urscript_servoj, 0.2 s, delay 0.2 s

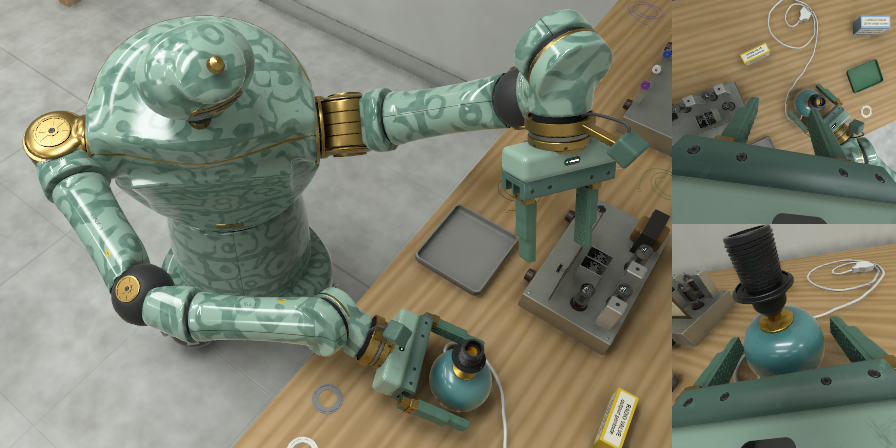R joints 110 -21 -71 56 -137 35 7, 668 343 36, 41 87 -28, 91 -42 1, 110. L joints 169 56 -89 77 153 -147 90, 606 421 267, 47 7 -88, 18 -98 2, 62. Torso joints 14. Camera 981 115 839, -60 8 -80, 13 99 1
servoj([1.9138, -0.3728, -1.2438, 0.9800, -2.3830, 0.6118, 0.1241]) # right
rq_move(0) # right
servoj([2.9572, 0.9718, -1.5532, 1.3406, 2.6720, -2.5654, 1.5763]) # left
rq_move(112) # left
set_torso([0.014])

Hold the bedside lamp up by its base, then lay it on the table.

servoj([1.8972, -0.2254, -1.2427, 1.2578, -2.5247, 0.7315, 0.2531]) # right
servoj([2.9582, 0.9720, -1.5537, 1.3407, 2.6729, -2.5661, 1.5768]) # left
